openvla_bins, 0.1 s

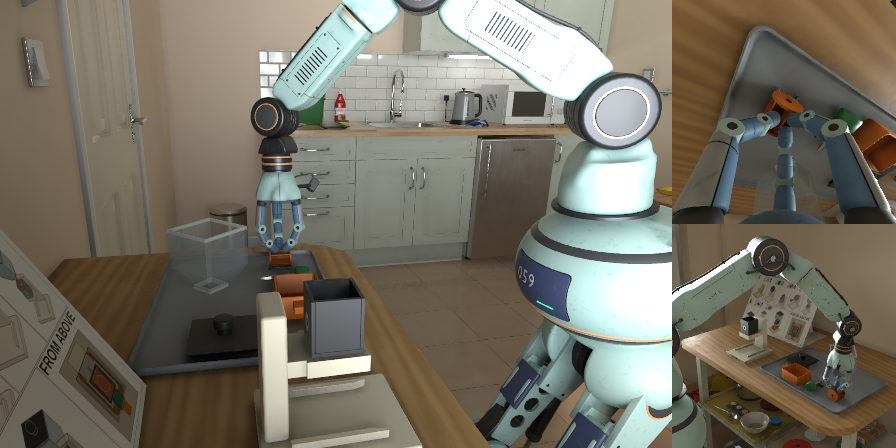R -114 42 958, 1 98 18, 19 18 -96, 10, tips 0 -14 147, 10 7 146, -10 7 146. Base. Camera 361, 1 -96 -28

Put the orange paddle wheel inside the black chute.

128 128 128 128 128 128 24 128 128 128 128 128 128 127 127 128 128 128 128
